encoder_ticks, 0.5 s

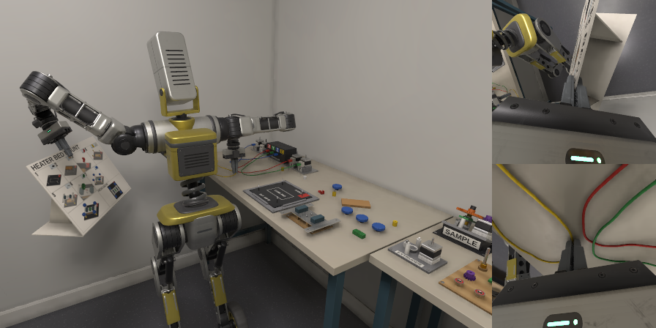R joints 71 90 -90 136 -97 83 52, 241 -322 14, -14 1 -99, -10 -100 0, 3. L joints 11 134 -28 107 -33 95 138, 219 421 220, -39 -33 -86, 44 75 -49, 3. Torso joints 339. Base. Camera -1132 318 573, 84 -43 -32, -46 -89 0
2860,3073,1029,3601,948,2987,2644,3,2169,3569,1727,3262,1671,3130,3622,3,339,0,0,2048

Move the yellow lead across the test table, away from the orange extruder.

2868,3076,1040,3603,962,3001,2642,17,2168,3568,1728,3260,1672,3133,3621,0,339,0,0,2048
